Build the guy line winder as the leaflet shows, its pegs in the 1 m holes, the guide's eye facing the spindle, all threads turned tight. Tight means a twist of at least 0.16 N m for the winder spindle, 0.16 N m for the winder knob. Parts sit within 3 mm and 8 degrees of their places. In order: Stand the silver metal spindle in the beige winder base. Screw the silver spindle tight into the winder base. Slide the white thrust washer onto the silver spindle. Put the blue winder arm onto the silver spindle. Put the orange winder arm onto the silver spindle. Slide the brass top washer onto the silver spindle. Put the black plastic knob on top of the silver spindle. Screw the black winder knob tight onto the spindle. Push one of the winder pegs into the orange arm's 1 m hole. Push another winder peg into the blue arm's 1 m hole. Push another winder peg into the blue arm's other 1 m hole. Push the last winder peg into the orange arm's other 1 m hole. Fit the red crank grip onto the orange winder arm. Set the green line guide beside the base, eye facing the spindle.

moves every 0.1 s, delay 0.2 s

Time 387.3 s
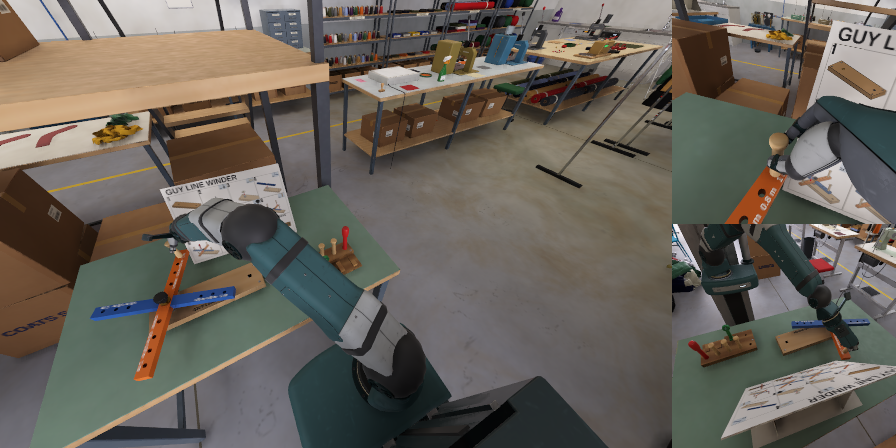C547 R352659371450584478460500592004t515534624i516560625m507545563e461578317 E475547

R482500493500498501500
R487499494
R491499496500499500500
hold
R499500499
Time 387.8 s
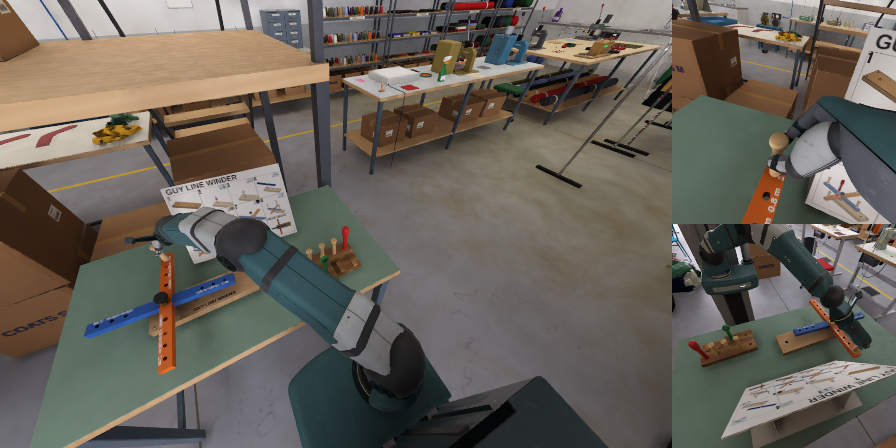C547 R344659368451584476457500590004t515534624i516560625m507545563e457584316 E475547

hold
hold
Rt502511497i502490497
R500500500t500504499i500497499
Rt500499500i500501500
Rt500497500i500503500
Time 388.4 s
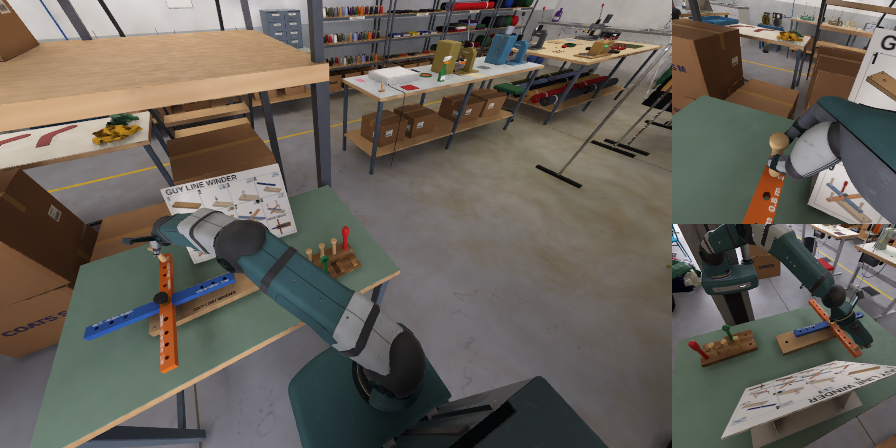C547 R343659367451584476457500590004t516534624i516560625m507545563e457585316 E475547

Rt500495500i500504500
Rt500493500i500506500m500499505
Rt500495500i500503500m500499504
Rt500498500m500499508
Rm500500504
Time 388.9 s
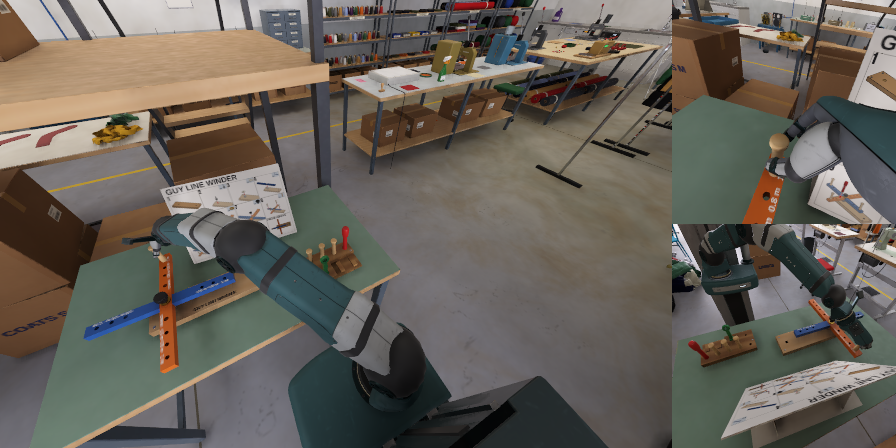C547 R343659367451584476457500590013t515528625i515566625m507544565e456585316 E475547

Rm500501504
Rm500500502
Rm499500502
Rm499500502
R501499500m500500502
R504494502m500500502
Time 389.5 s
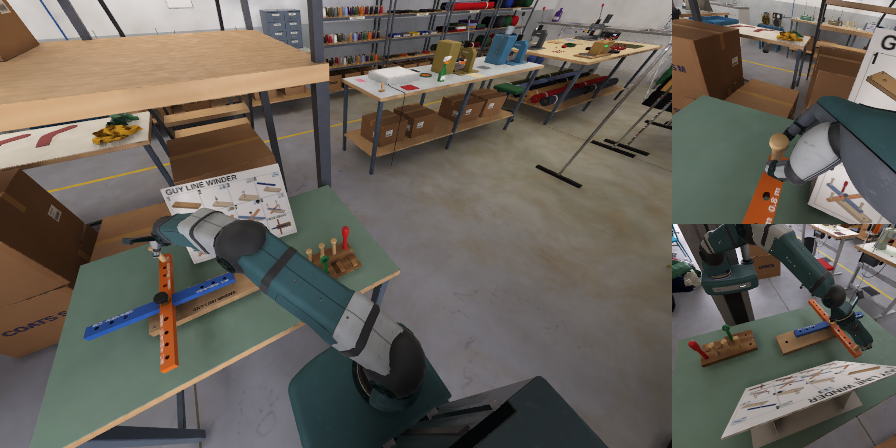C547 R343659367451584476457500590014t515527625i516567625m506544572e456585316 E475547

R508487504
R517481505501500499500
R526480505503499498500i499500500
R538487502506496496500
R547496499509493493500
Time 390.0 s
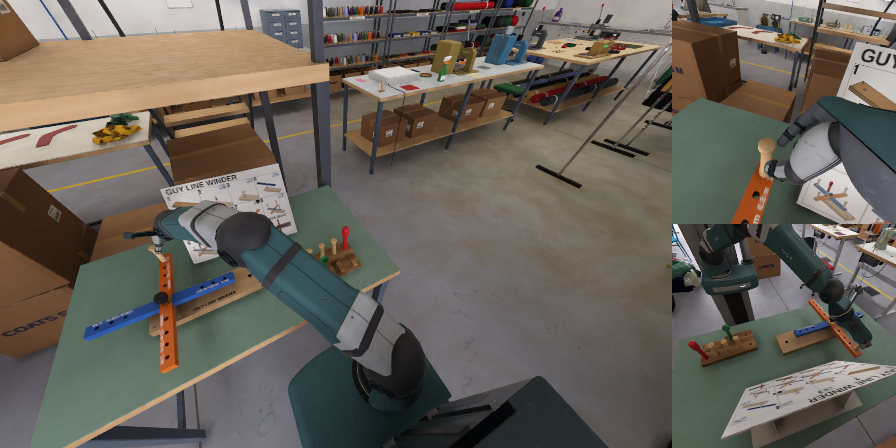C547 R350652369452585478457499590013t515527625i516567625m506544574e462576315 E475547

R550501498510492492500
R550502498510492492500t500499500i500501500
R551502497510492491500
R552502498510492491500
R551503498510492491500
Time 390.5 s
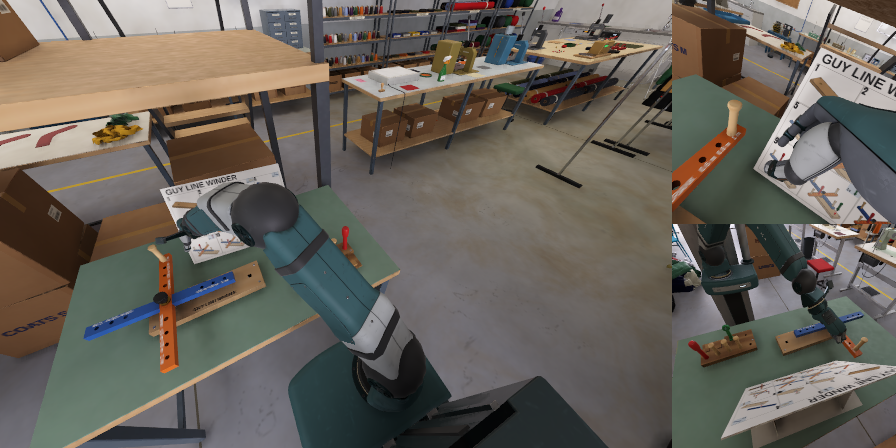C547 R378652369466593489444489582014t515526625i515568625m506544574e476559312 E475547

R550503498509492490500
R550503497509492490500
R551502498509492491500
R551502498509493490500
R552503499509493490500t500499500
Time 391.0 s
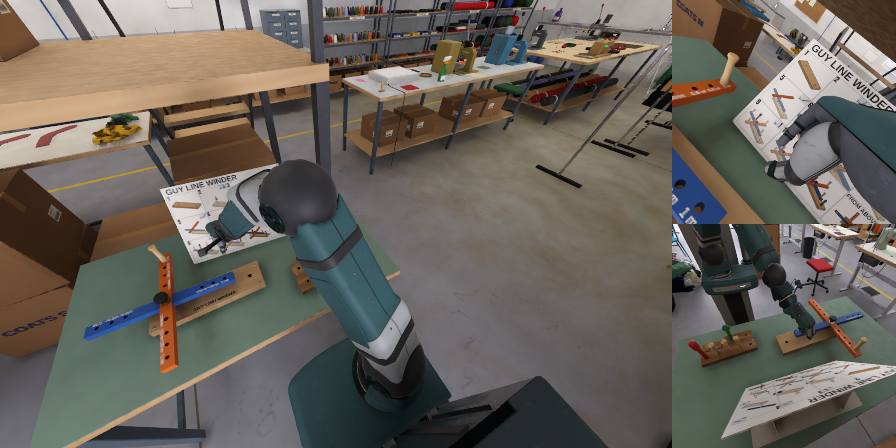C547 R405653368482598504431484570015t515526625i515568625m506544574e489548307 E475547

R551503499508493490500
R551503498508494490500
R552503499508494490500
R552503499507494489500i500501500
R552503499507495489500
